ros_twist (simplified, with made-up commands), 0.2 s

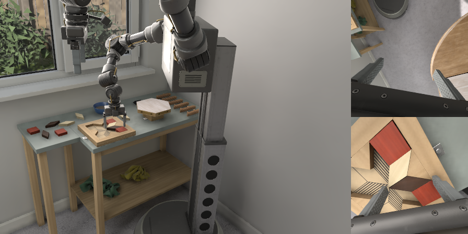R 381 -258 42, 0 0 -100, -99 -15 0, 98. L 466 404 603, 0 0 -100, 0 100 0, 110. Base. Camera 336 1384 892, -17 -89 -43, -99 16 6

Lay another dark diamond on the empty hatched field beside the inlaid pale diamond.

right_twist: {linear: {x: -0.016, y: -0.024, z: 0.076}, angular: {x: 0.00, y: 0.00, z: -0.22}}
right_gripper: {position: 0.058}
left_twist: {linear: {x: 0.000, y: 0.000, z: 0.000}, angular: {x: 0.00, y: 0.00, z: 0.00}}
left_gripper: {position: 0.110}
cmd_vel: {linear: {x: 0.000, y: 0.000}, angular: {z: 0.00}}
